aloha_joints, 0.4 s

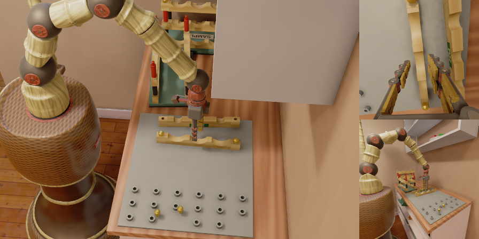R joints -5 19 36 87 0 37 5, 599 52 88, 0 0 -100, 0 100 0, 42. Torso joints 237. Base. Camera 780 -1079 1484, -14 64 -76, 98 21 -1
[-0.091, 0.339, 0.630, 1.521, -0.002, 0.648, 0.088, 0.32, 0.237, 0.000, 0.000, 0.000]

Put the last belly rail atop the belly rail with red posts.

[-0.090, 0.356, 0.627, 1.503, -0.001, 0.643, 0.007, 0.32, 0.237, 0.000, 0.000, 0.000]
